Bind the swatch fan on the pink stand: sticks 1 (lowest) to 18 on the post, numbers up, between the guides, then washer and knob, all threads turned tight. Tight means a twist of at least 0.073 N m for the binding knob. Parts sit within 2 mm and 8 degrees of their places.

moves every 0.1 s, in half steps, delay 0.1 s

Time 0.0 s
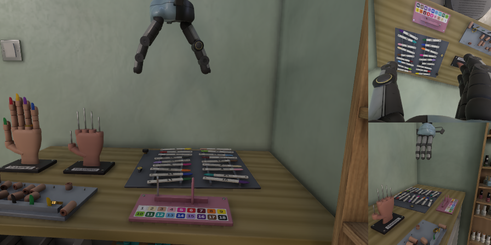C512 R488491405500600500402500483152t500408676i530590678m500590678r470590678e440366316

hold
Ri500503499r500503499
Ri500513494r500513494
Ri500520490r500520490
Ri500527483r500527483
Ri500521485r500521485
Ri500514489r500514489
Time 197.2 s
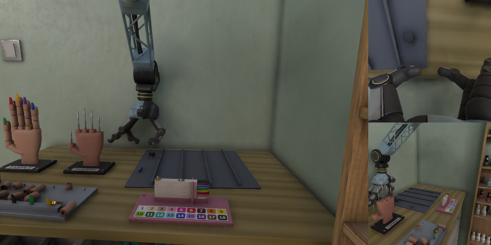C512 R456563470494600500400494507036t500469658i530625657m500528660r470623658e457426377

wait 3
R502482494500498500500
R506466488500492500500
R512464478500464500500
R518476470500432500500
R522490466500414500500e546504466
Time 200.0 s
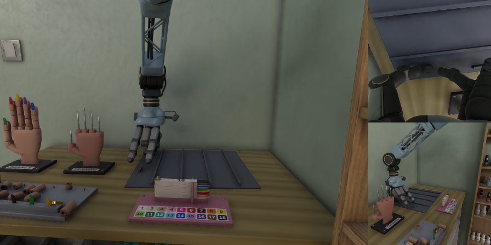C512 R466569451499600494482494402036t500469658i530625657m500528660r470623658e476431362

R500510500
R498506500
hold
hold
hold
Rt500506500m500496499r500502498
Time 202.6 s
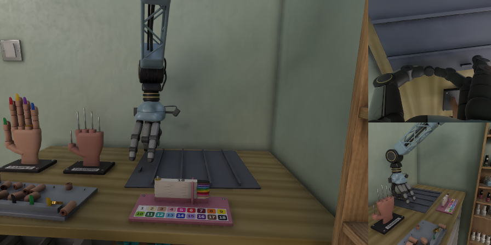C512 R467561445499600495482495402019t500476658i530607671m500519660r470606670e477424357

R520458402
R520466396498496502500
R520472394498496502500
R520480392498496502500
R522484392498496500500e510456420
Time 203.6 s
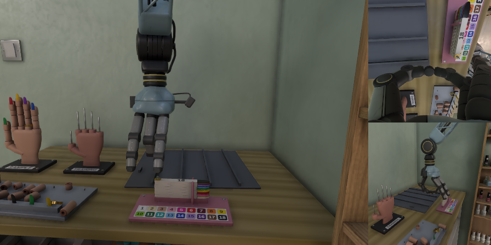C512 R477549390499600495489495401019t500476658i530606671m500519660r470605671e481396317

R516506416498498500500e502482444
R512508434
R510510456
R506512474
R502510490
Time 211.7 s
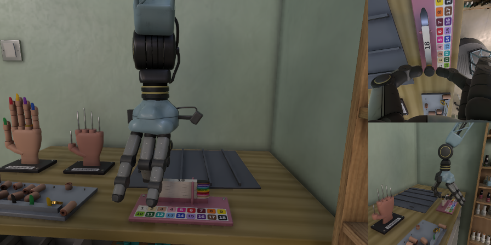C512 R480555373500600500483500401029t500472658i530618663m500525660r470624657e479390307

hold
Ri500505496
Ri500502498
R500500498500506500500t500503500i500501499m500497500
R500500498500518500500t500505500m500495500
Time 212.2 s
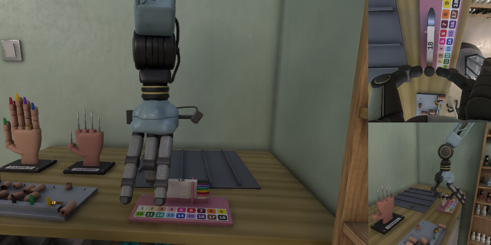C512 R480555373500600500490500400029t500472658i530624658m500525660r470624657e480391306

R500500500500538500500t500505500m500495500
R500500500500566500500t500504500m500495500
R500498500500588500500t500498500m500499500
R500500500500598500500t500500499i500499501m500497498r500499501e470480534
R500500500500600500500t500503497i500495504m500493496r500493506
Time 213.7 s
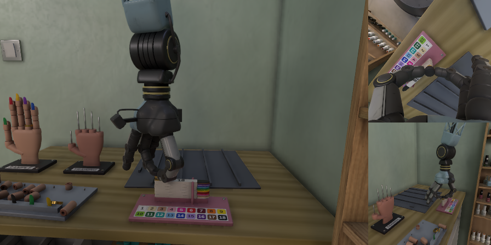C512 R481555373500600500448500585018t500478657i530606671m500519660r470602673e457380332

R504498498500612500500i500498501
R504498498498612500500i500499500r500498501
R502498498498612500500
R502498498500610500500t500504498i500498501
R502498496500596500500i500496502r500499500
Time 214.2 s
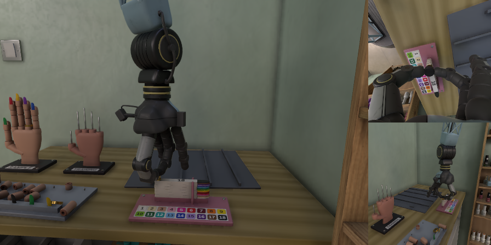C512 R481555373500600500545500589018t500477657i530601674m500519660r470598675e448379341

R502498496498578500500
R502500496498554500500t500506498m500489495r500499500
R502500496500532500500i500498501r500498501
R502498496500514500500
hold
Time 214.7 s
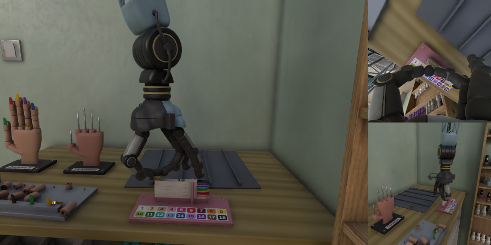C512 R481555373500600500585500553018t500477658i530597676m500518660r470596676e443379347

hold
R500500500500500500500
hold
hold
hold
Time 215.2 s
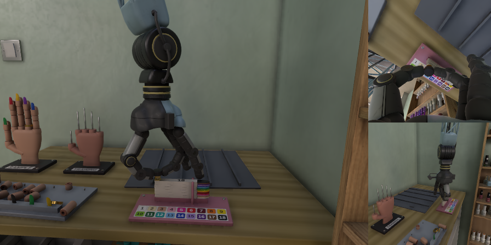C512 R481555373501600499585500552018t500477658i530597676m500518660r470595677e442380347

R500500500500500500500
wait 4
R500500498500496500500t500503499m500494498
R500500496500494502500t500501500m500499500
R500500496500494502500t500499500m500501500
R500500496500496500500
R500500496500492500500t500499499m500500499
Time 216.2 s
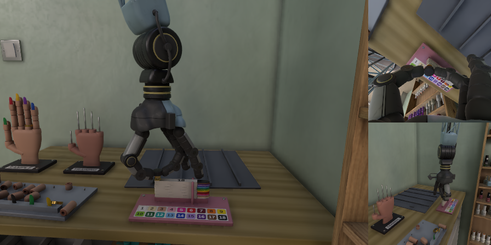C512 R481555373500600499584500555020t500476658i530597676m500520661r470595677e443379347

R500500498500484500500t500498500m500501500
R500500498500456500500t500495500m500504499
R500500500500424500500t500496500
R500500500500398500500t500498500
R502500500502386502500i500511494m500502500r500512493
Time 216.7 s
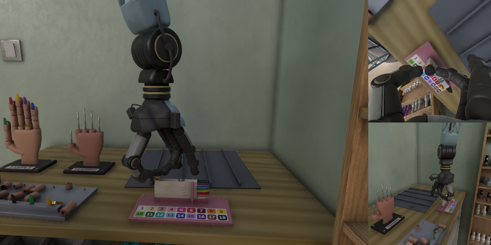C512 R481555372500600499563500578027t500472658i530597676m500523660r470595677e445379344

R500500502500382502500t500501500i500517490r500517491
R500500500500382502500i500520487r500523486
R500500502500382500500i500514490r500516489
R500500500502382500500i500511491r500510492
R500500500502382502500i500507494
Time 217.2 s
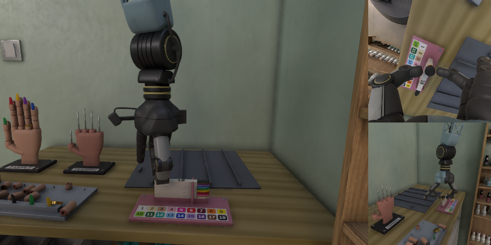C512 R481555373500600499463501593029t500473658i530617663m500525660r470618663e454380335

R500500500500384502500r500505496
R502500502500384500500r500505496
R498500502500382500500i500501499r500504496
R498500500500384502500i500501499
R500500498500388502500r500503497
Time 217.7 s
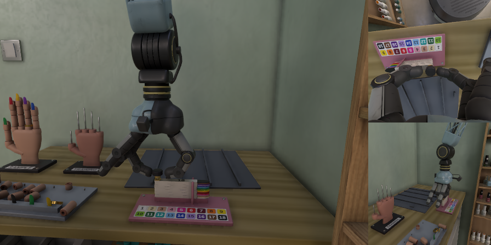C512 R481555373500600499400500501029t500473658i530624658m500525660r470622659e467383322

R500500500502390500500
R496500500502392500500
R496500500500396500500
R498500498500400502500e540526454
R498500498500406502500
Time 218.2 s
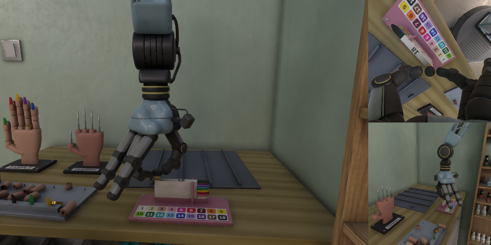C512 R480555373500600500436500423029t500473658i530624657m500525660r470622659e474387313

R500498498500422500500
R498500500500444500500
R500500502500472500500
hold
R500500500
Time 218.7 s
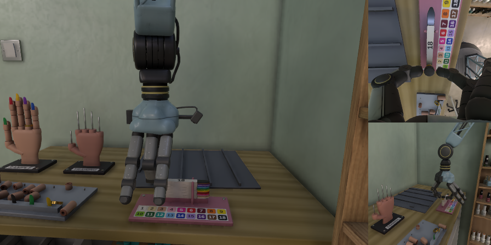C512 R480555373500600499491499400029t500473658i530625657m500525660r470622659e481391306

R498500500
hold
Rt500501500m500499500r500502498
R500500500500512500500t500504500m500496500
R500500498500526500500t500505500m500495500
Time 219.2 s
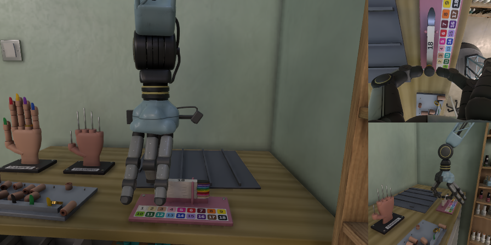C512 R480555373500600500488500401027t500474658i530625657m500524660r470622660e480391306

R500500500500552500500m500495500r500503497e486488514
R500500500500578500500t500500501m500495500
R500500500500594500500t500498500m500500501
R500500500500600498500t500501499i500498501m500497498r500503498
R502500502500602498500t500504497i500493506m500493496r500499501
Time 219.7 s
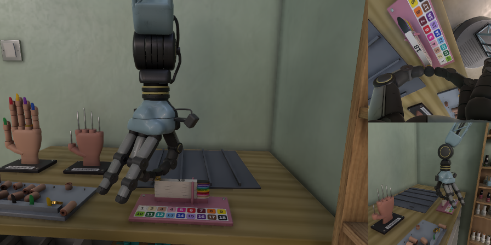C512 R480555373500600500435500424021t500475658i530624657m500520660r470621660e476388311

R502500502500604500500t500505497i500493506m500491495r500494505
R502500502500606500500i500492506r500492506
R502498502500608500500t500505498i500492506m500490496r500491507
R502498502498610500500i500492505r500493505
R504498500498610500500i500492505r500492505
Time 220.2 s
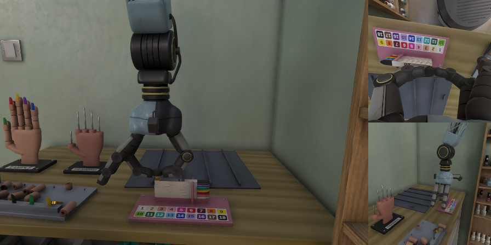C512 R480555373500600500401500510018t500478657i530613666m500519659r470613666e466383323

R504498502500610500500i500492505
R504498500500612498500i500492505r500494504
R504498500500612498500i500492505r500493504
R504498500498612500500t500504499i500491504r500495503
R504498500498612500500i500492504r500498501
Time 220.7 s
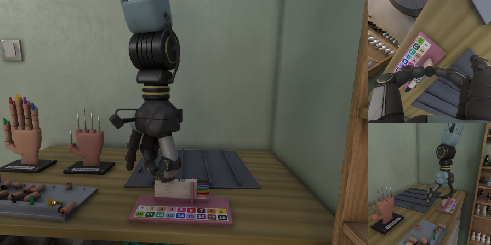C512 R481555373500600500455500589018t500478657i530601673m500519660r470602673e456380333

R504500498500612500500t500504498r500498501
R502500498500610500500
R502500498500610500500
R502500498498606500500
R502498498498590500500
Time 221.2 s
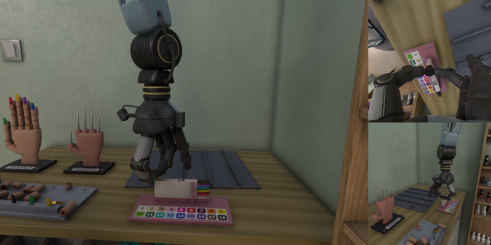C512 R481555373500600500551500586018t500477657i530595676m500519660r470600674e447379342

R502500496500570500500
R502500496500544500500
R502500496500524500500
hold
hold
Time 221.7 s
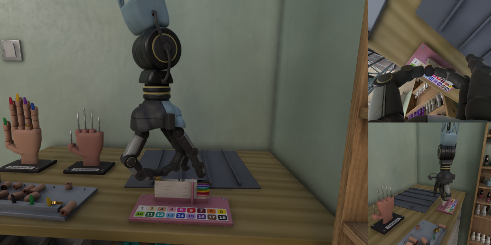C512 R481555373500600500585500553018t500477657i530595676m500518660r470600674e442380347

R500500500500500500500
hold
hold
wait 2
R500500500500500500500
hold
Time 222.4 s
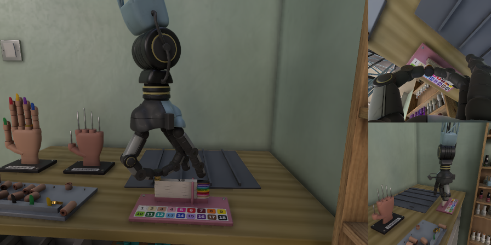C512 R481555373501600500585500552018t500477657i530595676m500518660r470600674e442380348

hold
hold
R500500500500500500500
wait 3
R500498498500496502500t500504498m500494497r500499500
R500498496500494502500t500501499m500498499
R500500496500494502500t500499500m500501500r500501500
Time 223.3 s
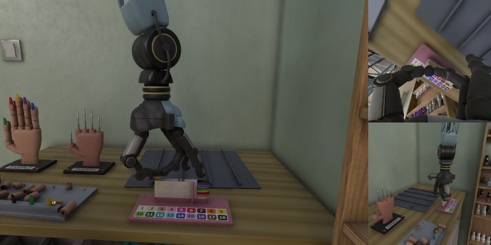C512 R481555373500600500584500554018t500477657i530595676m500519660r470599675e442380347

R500500496500494500500
R502500496500492500500t500499500
R500498498500486500500t500498500m500500499r500499500
R500500498500456500500t500496500m500503500
R500500500500422500500t500496500m500504500
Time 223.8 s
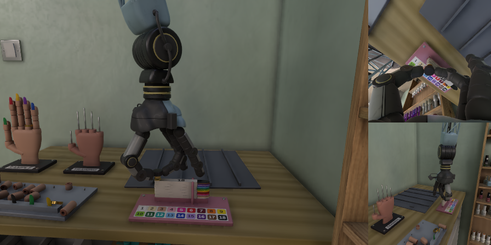C512 R481555372500600499579500562022t500475657i530595676m500521660r470600675e443379346

R500500500500398502500t500498500
R500500500500388502500i500504498r500504498
R502500500502382500500i500516491m500501500r500514492
R500500502502382500500i500520489r500516490
R500500502500382502500i500520488r500513491
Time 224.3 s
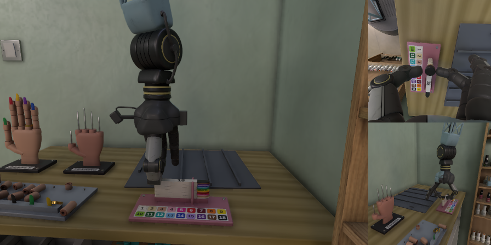C512 R481555372500600500494500600029t500472657i530604672m500524660r470609670e451379339

R500500500500382502500i500514489
R502500500500382500500i500508493r500505496
R500500500500382500500r500505496
R498500502500382502500i500508493r500505496
R500500500500384502500r500505496
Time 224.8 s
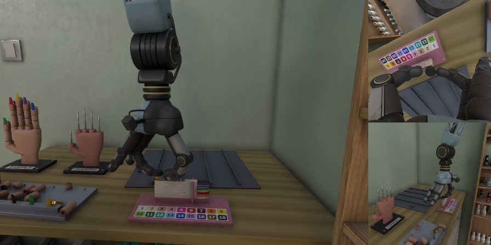C512 R481555373500600499409501542029t500472657i530619662m500525660r470618663e460381329

R500500500502386502500i500505496r500505495
R498500500502388500500r500504496
R498500500502390500500r500504496
R498500498500392500500
R498500500500394502500
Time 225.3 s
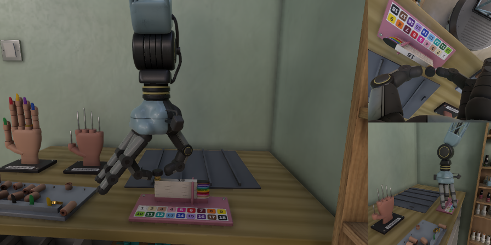C512 R480555373500600500417500445029t500472657i530624657m500525660r470620661e470385317

R498500500500398502500
R498500498500408500500e536526458
R498500500500424500500
R498500500500444500500
R500500500500472500500
